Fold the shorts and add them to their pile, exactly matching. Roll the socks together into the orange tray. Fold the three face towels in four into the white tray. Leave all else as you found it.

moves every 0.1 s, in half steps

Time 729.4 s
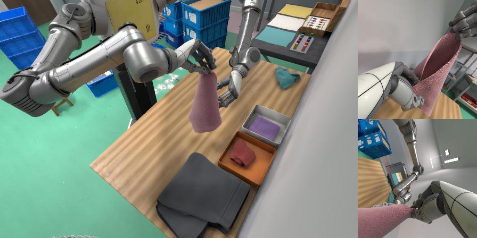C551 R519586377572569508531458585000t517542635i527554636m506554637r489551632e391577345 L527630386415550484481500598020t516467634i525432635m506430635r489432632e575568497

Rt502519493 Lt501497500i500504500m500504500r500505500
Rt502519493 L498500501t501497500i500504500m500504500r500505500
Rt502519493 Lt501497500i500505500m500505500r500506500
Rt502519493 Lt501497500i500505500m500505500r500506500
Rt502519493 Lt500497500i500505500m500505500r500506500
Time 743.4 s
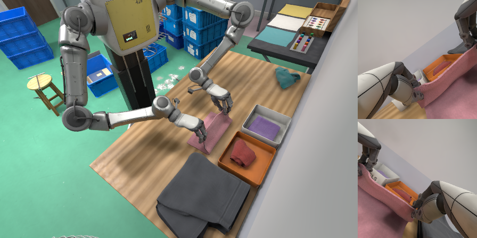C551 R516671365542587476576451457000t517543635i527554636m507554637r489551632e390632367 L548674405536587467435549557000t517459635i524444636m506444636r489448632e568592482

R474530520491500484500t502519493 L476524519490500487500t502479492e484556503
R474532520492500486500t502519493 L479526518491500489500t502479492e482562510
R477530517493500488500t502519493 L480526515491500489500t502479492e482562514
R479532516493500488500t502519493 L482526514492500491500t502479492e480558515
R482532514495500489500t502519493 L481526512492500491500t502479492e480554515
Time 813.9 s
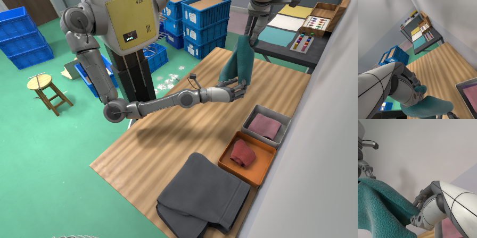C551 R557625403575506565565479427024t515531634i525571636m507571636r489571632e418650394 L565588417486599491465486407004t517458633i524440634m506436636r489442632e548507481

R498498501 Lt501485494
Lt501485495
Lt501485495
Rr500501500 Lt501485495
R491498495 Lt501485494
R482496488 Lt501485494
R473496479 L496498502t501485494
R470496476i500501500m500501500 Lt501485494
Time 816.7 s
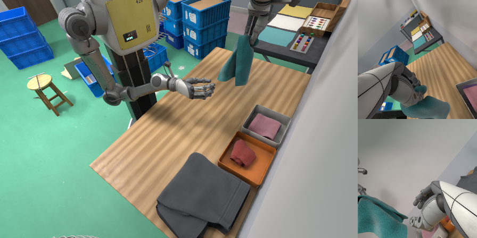C551 R526626404598501521521488403029t515528634i525573636m507573636r489574632e396668437 L565588418486599491466486407004t517458634i524440635m506436636r489441632e548508480

Re479484387 Lt501485494
Re484476376 Lt501485494
Re489466370 Lt501485494
R493498505502504499500e498466399 Lt501485495
R486500508502514499500e504486463 Lt501485495
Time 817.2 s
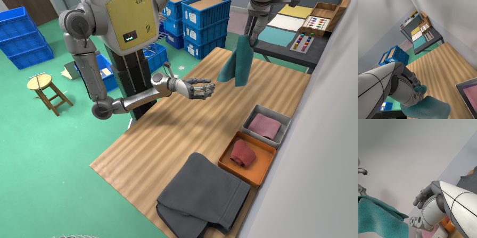C551 R526626404598500519519488403029t515528634i525573636m507573636r489574632e393662409 L564588417486599491465486407004t517458633i524440634m506436636r489442632e548507480

R483500516500522500500e512508523 Lt501485495
R486500523498526501500e519518553 Lt501485494
R494498527496528500500e529518562 Lt501485494
R499500529494530501500e535516566 Lt501485494
R504500533492530501500t500499500i500501500m500501500r500501500e540512568 Lt501485494
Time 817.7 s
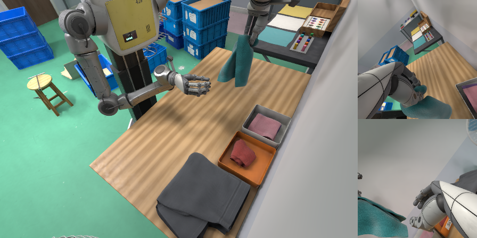C551 R523627407600500499499487401029t515528634i525573636m507573636r489574632e397666420 L564588418486599491465486407004t517458634i524440634m506436636r489442632e548508480

R505500537492530501500e544508566 Lt501485494
R507500543490530502500e547504563 Lt501485495
R508500544488530503500e552498549 Lt501485495
R506498534490524502500e549492507 Lt501485495
R503498518e540486452 Lt501485494
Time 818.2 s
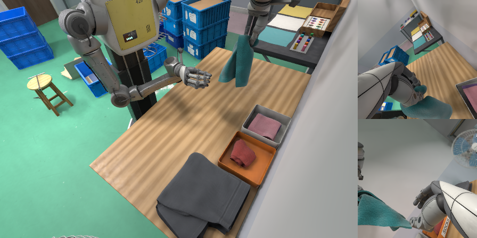C551 R525627417595501470471477407031t515527634i525574636m507574636r489575632e409666433 L565588418486599491465486407004t517458634i524440635m506436636r489441632e548507480

Re534480418 Lt501485494
Re531472410 Lt501485494
Re534468413 Lt501485494
R499498507499504503500e540470437 Lt501485494
R505498522495514504500e546482491 Lt501485495
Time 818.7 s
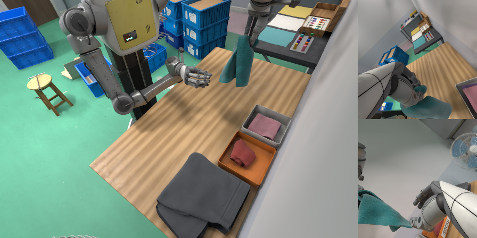C551 R525627417595501468470476408031t515527634i525574636m507574636r489575632e418660413 L564588417486599491465487407004t517458633i524440634m506436636r489442632e548508480

R510498533491522504500e552490530 Lt501485495
R510500537490522502500e556488533 Lt501485495
R508500534492520501500e554484520 Lt501485494
R506498524494516502500e547484512 Lt501485494
R505498515494512502500e533488510 Lt501485494
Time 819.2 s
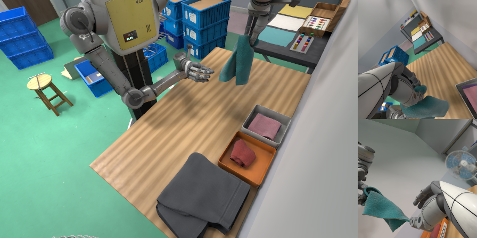C551 R528627425588500452454469417031t515527634i525574636m507574636r489575632e431656419 L565588418486599491466486407004t517458634i524440634m506436636r489442632e548507480

Re517492504 Lt501485494
Lt501485495
Lt501485495
Lt501485495
Lt501485494
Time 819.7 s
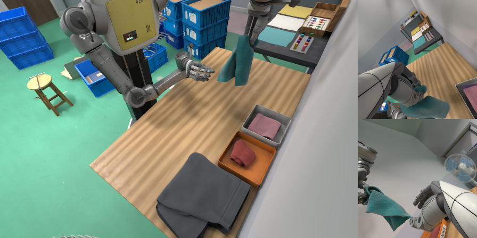C551 R528627425587500450453467418031t515527634i525574636m507574636r489575632e433655420 L565588417486599491465486407004t517458634i524440635m506436636r489441632e548507480

Lt501485494
R496500500 Lt501485494
Lt501485494
R496498500 Lt501485494
Lt501485495
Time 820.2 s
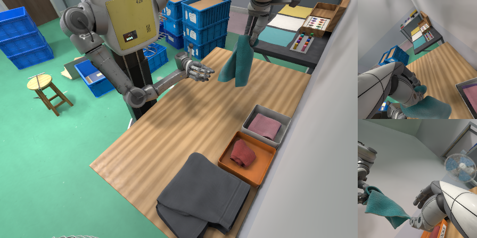C551 R528627425587500450453467418031t515527634i525574636m507574636r489575632e433655420 L565588417486599491466486407004t517458633i524440634m506436636r489442632e548507480

Lt501485495
Lt501485495
Lt501485494
Lt501485494
Lt501485494
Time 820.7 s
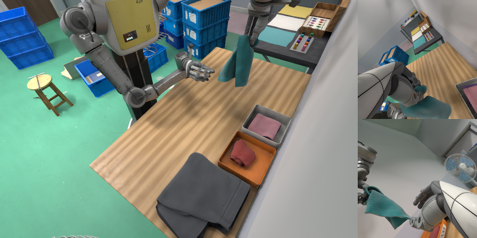C551 R528627425587500450453467418031t515527634i525574636m507574636r489575632e433655420 L565588417486599491466486407004t517458634i524440634m506436636r489442632e548507480

Lt501485494
Lt501485495
Lt501485495
Lt501485495
Lt501485494
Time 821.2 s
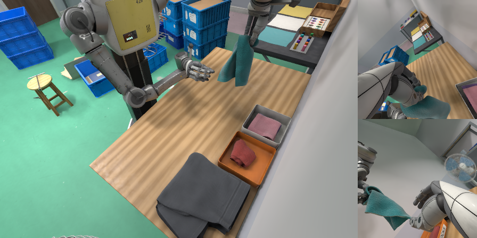C551 R528627425587500450453467418031t515527634i525574636m507574636r489575632e433655420 L565588417486599491466486407004t517458634i524440635m506436636r489441632e548507480

Lt501485494
Lt501485494
Lt501485494
Lt501485494
Lt501485495
R501498497 Lt501485495
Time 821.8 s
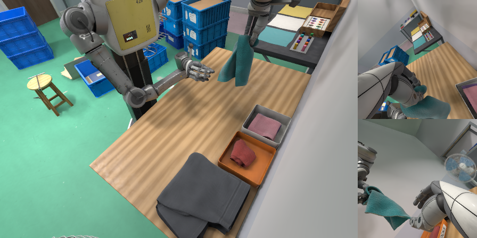C551 R528627425587500450453467418031t515527634i525574636m507574636r489575632e433655420 L565588417486599491466486407004t517458633i524440634m506436636r489442632e548507480

R508498492e513490490 Lt501485495
R514498487e524482479 Lt501485494
R521498484e531474471 Lt501485494
R526498480e534470468 Lt501485494
R528496479e535468470 Lt501485494
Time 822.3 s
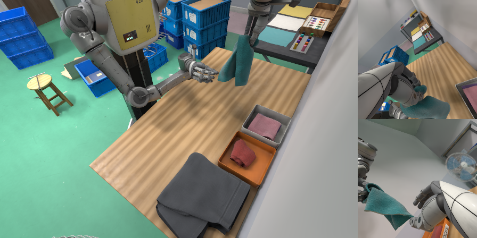C551 R533627422587499450452467418031t515527634i525574636m507574636r489575632e438651415 L565588417486599491465486407004t517458633i524440634m506436636r489442632e548507480

R526496480i500499500e531474476 Lt501485494
R524496481e524476481 Lt501485495
R521498484e523478483 Lt501485495
R516498487e520478485 Lt501485495
R509498492e515486489 Lt501485494
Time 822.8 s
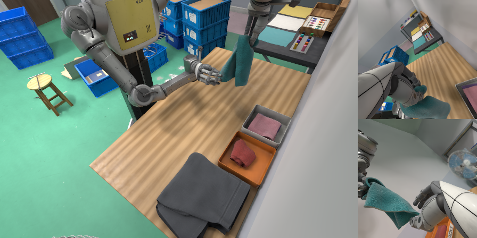C551 R539627418587499450452467418031t515527634i525574636m507574636r489575632e445644409 L565588417486599491465486407004t517458634i524440634m506436636r489441632e548507480

Re507492495 Lt501485494
R497498499 Lt501485494
Lt501485494
Lt501485495
Lt501485495
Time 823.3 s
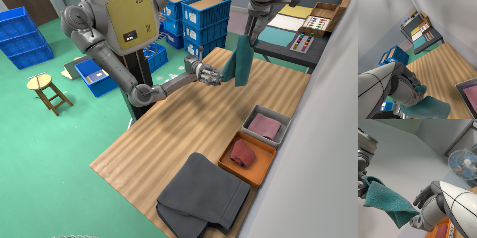C551 R540627417587500450453467418031t515527634i525573636m507574636r489575632e445643409 L565588418486599491466486407004t517458634i524440634m506436636r489442632e548507480

R498498501 Lt501485495
Lt501485494
Lt501485494
Lt501485494
Lt501485494
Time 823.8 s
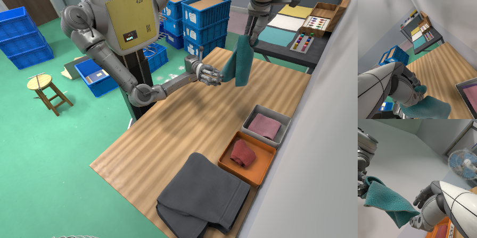C551 R541627417587500450453467418031t515527634i525573636m507574636r489575632e445643409 L565588417486599491466486407004t517458633i524440634m506436636r489442632e548507480

Lt501485494
Lt501485495
Lt501485495
Lt501485495
Lt501485494
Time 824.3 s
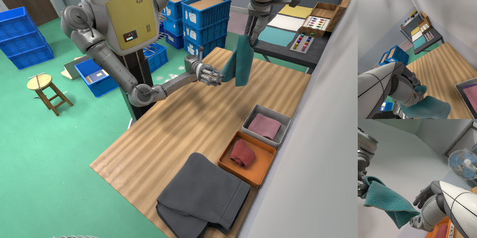C551 R541627417587500450453467418031t515527634i525573636m507574636r489575632e445643409 L565588417486599491465486407004t517458634i524440634m506436636r489441632e548507480

Lt501485494
Lt501485494
Lt501485494
Rt500501500i500498500m500498500r500498500 Lt501485495
Rt500502499m500499499r500497500 Lt501485495
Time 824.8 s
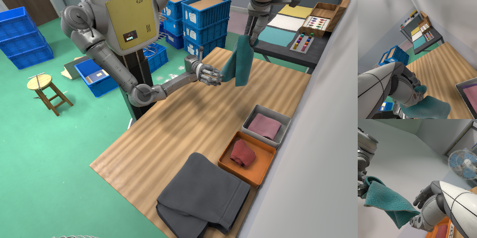C551 R541627417587500450453467418029t515528634i525572636m507573636r489574632e445643409 L565588417486599491465486407004t517458634i524440634m506436636r489442632e548507480

Rt501507499i500495499m500497499 Lt501485495
R497498499t500502500i500499500 Lt501485494
Rt500503500i500497499m500499500 Lt501485494
Rt500498500i500501500 Lt501485494
Rt500501500i500498500r500498500 Lt501485494
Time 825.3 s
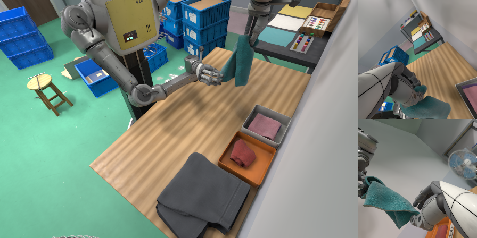C551 R541627417587500450453467418023t515531634i525569635m507571635r489572632e445643409 L565588417486599491465486407004t517458633i524440634m506436636r489442632e548507480

Rt500506499i500496500m500499500r500496500 Lt501485494
Rt500500501i500499500r500497500 Lt501485495
R498498501t500499500i500499500m500501500r500498500 Lt501485495
Rt500504499i500497499m500498500r500495500 Lt501485495
Rt500501500i500498500m500499500r500497500 Lt501485494
